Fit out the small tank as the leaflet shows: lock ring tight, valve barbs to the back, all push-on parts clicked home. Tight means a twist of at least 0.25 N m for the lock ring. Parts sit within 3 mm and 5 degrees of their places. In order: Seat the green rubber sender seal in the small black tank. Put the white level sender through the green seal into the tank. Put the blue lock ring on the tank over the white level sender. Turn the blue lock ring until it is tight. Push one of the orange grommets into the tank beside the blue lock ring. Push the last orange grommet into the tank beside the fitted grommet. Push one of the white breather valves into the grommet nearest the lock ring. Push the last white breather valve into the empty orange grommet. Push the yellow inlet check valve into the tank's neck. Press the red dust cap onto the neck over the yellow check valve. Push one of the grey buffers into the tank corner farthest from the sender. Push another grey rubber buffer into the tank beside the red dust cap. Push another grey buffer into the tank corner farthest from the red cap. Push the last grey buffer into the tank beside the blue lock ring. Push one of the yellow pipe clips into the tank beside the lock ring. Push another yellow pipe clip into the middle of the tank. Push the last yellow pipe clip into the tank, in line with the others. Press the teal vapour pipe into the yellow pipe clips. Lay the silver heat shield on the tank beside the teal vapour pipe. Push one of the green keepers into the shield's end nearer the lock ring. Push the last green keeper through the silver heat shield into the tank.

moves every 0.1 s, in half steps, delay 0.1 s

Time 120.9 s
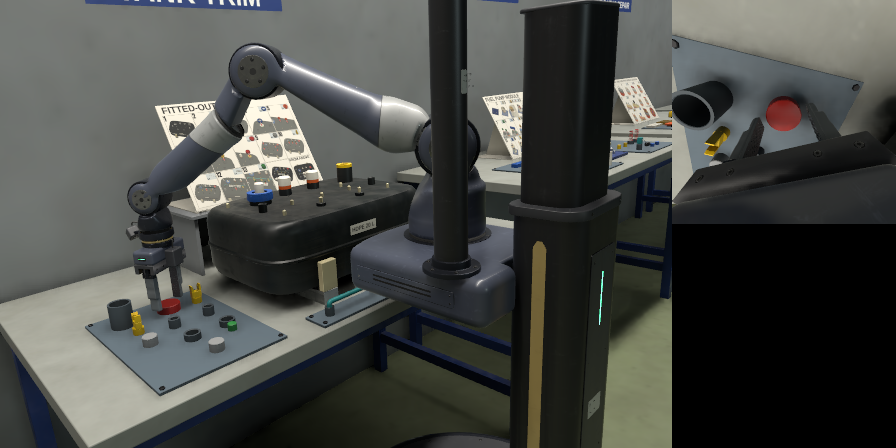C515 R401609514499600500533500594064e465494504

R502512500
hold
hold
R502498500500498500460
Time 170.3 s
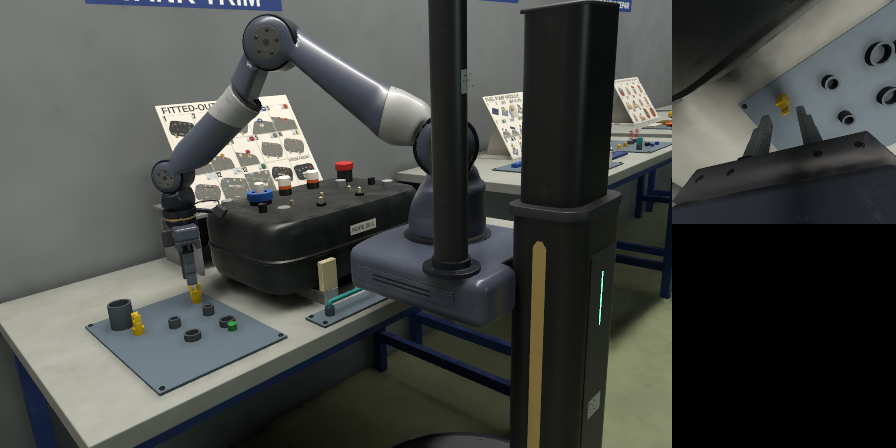C515 R413600521499600501543501410037e473482508

R508498504500476500500
R510498504500472500500
R508502502500474500500
R506520502500484500500
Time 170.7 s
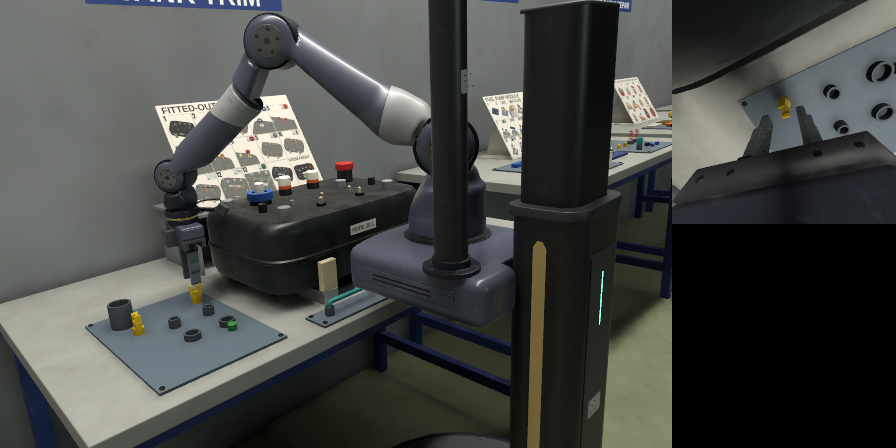C515 R414600522499600501557501418037e473482508

R504538502
R502540500
R502530500
R502514500
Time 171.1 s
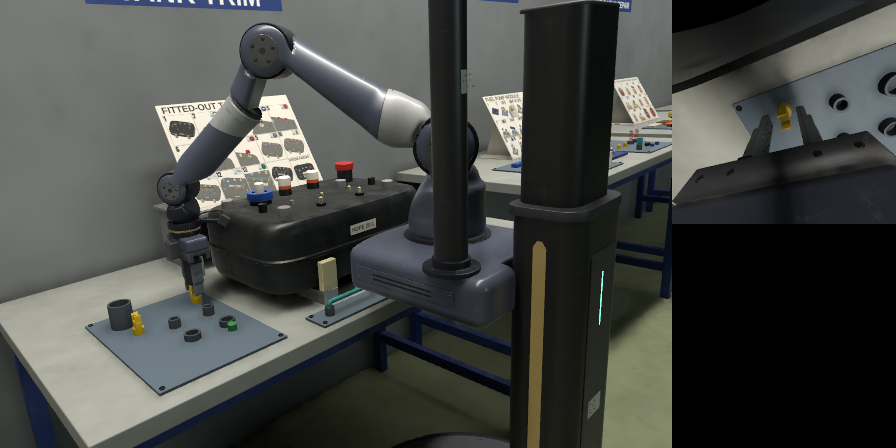C515 R414606522500600501561501421037e471486509

hold
R502498500
R502498500500498500463
hold
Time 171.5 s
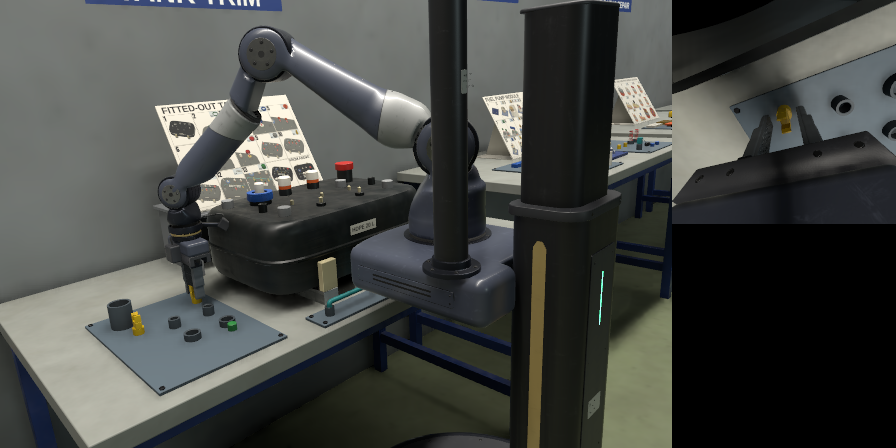C515 R414608522500600501561501421037e470487509

hold
hold
hold
hold
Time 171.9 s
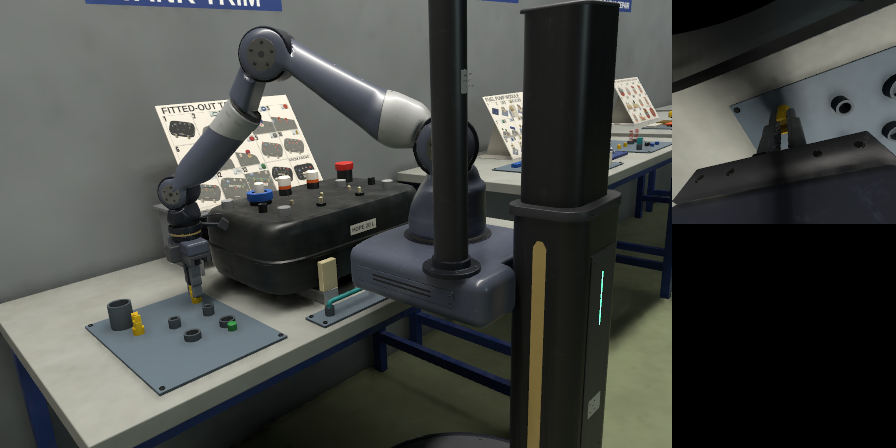C515 R414608522500600501562501421012e470487509

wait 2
R502482500
R502462500500498502500
R504442500500488502500
R506430500500476500500
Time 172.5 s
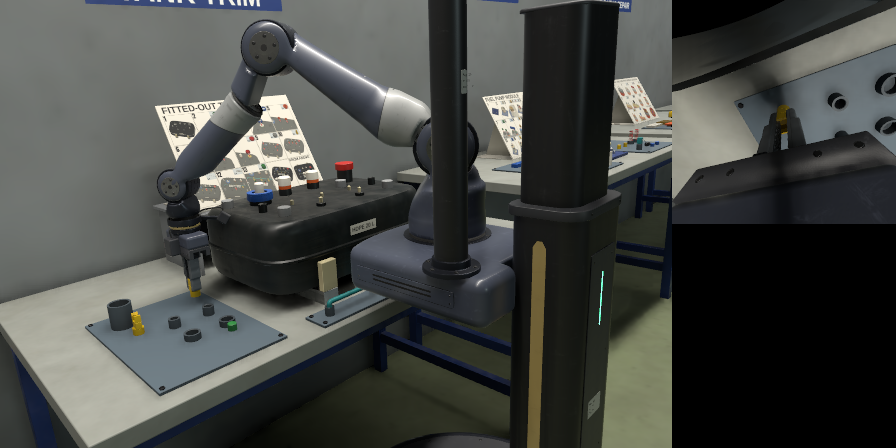C515 R414603522499600501563501423011e471484509

R506424502500470498500
R506424502500466498500
R510424504500464500500
R516422506500464500500
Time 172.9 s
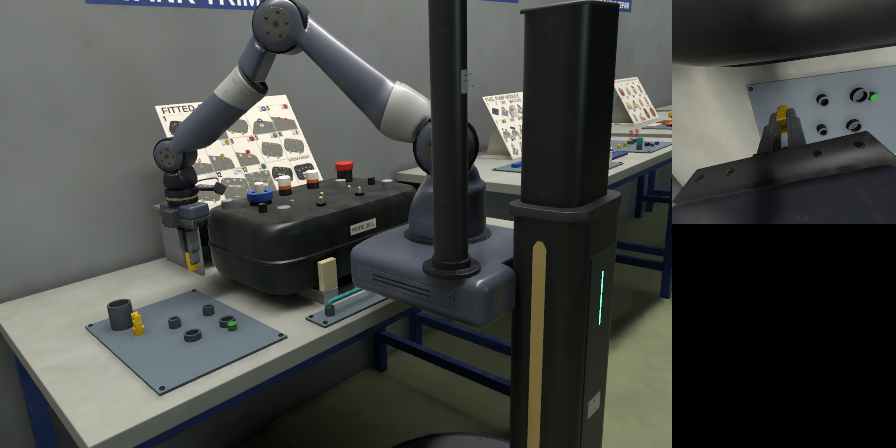C515 R415587523499600501580501440011e478475508

R520424506498466500500
R522424508500464500500
R526428512500464498500
R532432514500466498500
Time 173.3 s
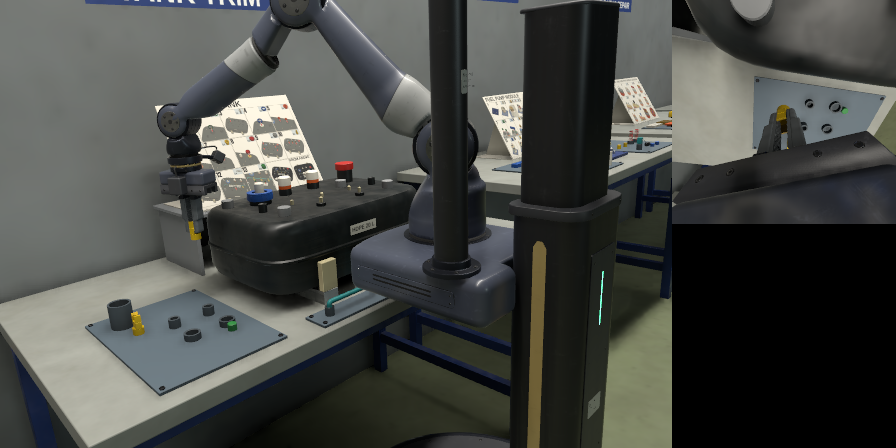C515 R419571524499600501593502463011e487465507

R540434515500466500500
R546438517500464500500
R552444519500464500500
R556450521500464500500
